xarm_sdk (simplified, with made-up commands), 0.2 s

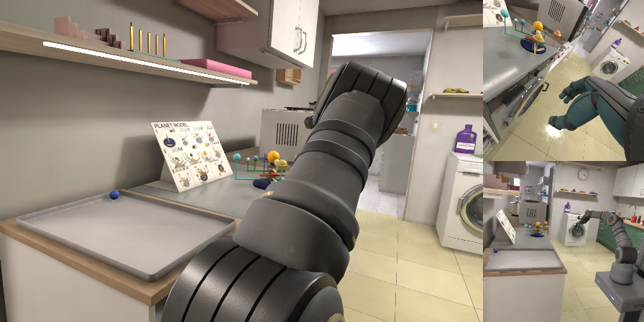R 153 -622 180, 29 1 -96, -2 -100 -2, 38, tips 12 14 104, 18 65 105, 4 65 105. Base. Camera -13 168 348, 46 -87 -18, -88 -48 5
arm.set_servo_cartesian([152.6, -621.6, 179.5, -179.1, -16.6, -1.7])
arm.set_gripper_position(400)
arm.move_thumb(12.3, 14.3, 104.1)
arm.move_index(18.0, 64.7, 104.8)
arm.move_middle(3.5, 65.0, 105.1)
base.move(0.0, 0.0, 0.0)

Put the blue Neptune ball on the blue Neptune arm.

arm.set_servo_cartesian([152.4, -621.3, 179.7, -179.0, -16.6, -1.7])
arm.set_gripper_position(403)
arm.move_thumb(12.4, 14.1, 104.1)
arm.move_index(17.9, 64.6, 104.8)
arm.move_middle(3.6, 64.9, 105.1)
base.move(-0.6, 50.9, 0.0)
